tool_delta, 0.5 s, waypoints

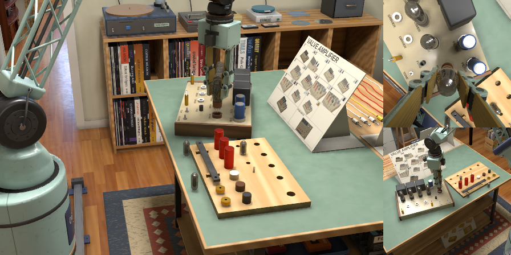R 89 654 1588, 0 100 0, 79 0 -61, 43. Camera 809, 0 45 89, 100 0 0

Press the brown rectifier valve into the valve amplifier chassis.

R500500524500500500490
